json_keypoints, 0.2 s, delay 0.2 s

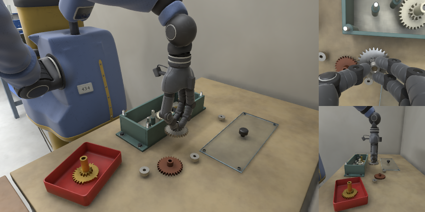R 666 -50 923, 0 -1 -100, 0 100 -1, 4, tips 0 -13 176, 15 15 178, -15 11 177. Base. Camera 1000 -501 1283, -58 65 -48, 74 67 0
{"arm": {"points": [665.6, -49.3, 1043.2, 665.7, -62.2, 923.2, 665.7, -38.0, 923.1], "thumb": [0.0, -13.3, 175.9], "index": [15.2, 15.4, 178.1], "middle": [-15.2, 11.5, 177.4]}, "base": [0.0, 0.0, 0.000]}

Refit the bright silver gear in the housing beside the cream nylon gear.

{"arm": {"points": [595.8, -27.8, 1089.7, 595.7, -38.6, 969.8, 595.4, -18.6, 969.7], "thumb": [0.0, -0.1, 170.0], "index": [15.2, 1.4, 172.1], "middle": [-15.2, 2.4, 173.7]}, "base": [0.1, -0.1, 0.000]}
